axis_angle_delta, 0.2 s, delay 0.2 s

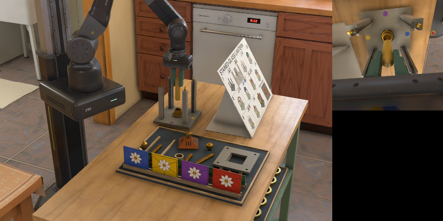R 369 242 166, 0 -1 -100, -91 -42 0, 20. Base. Camera 1669 -990 958, -66 59 -46, 67 74 -1

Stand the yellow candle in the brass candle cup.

position: 0.0 0.0 -1.1; rotation: 0.97 0.14 -0.18 0.2; gripper: 0.0
base: 0.0 0.0 0.0
